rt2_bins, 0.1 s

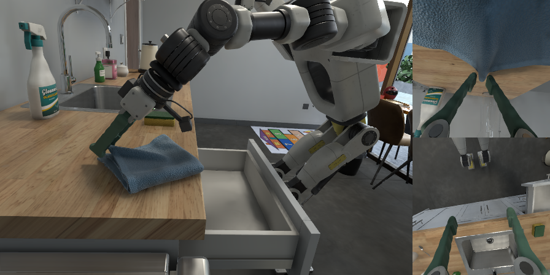R 433 7 1194, 0 0 -100, 0 100 0, 124. L 835 661 948, 63 -14 -77, 21 98 -1, 24. Camera 677 1176 1164, -10 -93 -34, -99 8 8

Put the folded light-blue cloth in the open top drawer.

0 128 128 128 128 128 128 0 129 128 132 128 128 128 205
